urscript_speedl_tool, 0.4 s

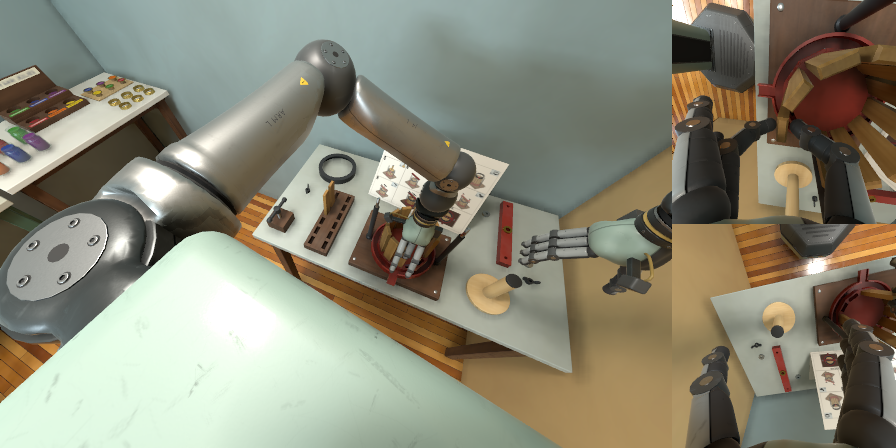R 464 428 162, -1 100 0, -85 0 52, 126, tips 0 -75 145, 23 74 147, 0 74 147, -23 74 147. L 214 619 299, -4 100 -8, 40 9 91, 15, tips 0 16 144, 23 -85 143, 0 -16 146, -23 -81 143. Base. Camera 798, 0 85 53, 100 0 0

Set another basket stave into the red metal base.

speedl(in_tool([0.000, -0.001, 0.000, 0.00, 0.00, 0.00]), a=5) # right
rq_move(0) # right
set_thumb([0.000, 0.000, 0.000]) # right
set_index([0.000, 0.000, 0.000]) # right
set_middle([0.000, 0.000, 0.000]) # right
set_ring([0.000, 0.000, 0.000]) # right
speedl(in_tool([0.085, -0.010, -0.184, 0.00, -0.08, -0.87]), a=5) # left
rq_move(201) # left
set_thumb([0.000, 0.000, 0.002]) # left
set_index([0.000, -0.026, -0.021]) # left
set_middle([0.000, 0.000, 0.001]) # left
set_ring([0.000, -0.035, -0.023]) # left
set_base([0.000, 0.000, 0.000])
